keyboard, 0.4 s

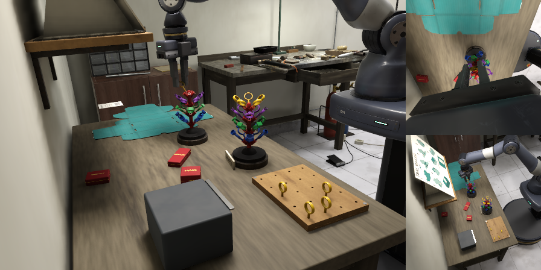R -76 179 896, 1 100 -1, 77 0 64, 21. Base. Camera 1151, -2 36 93, 100 6 0

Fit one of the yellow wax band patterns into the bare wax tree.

> d4 f5 s5 x1
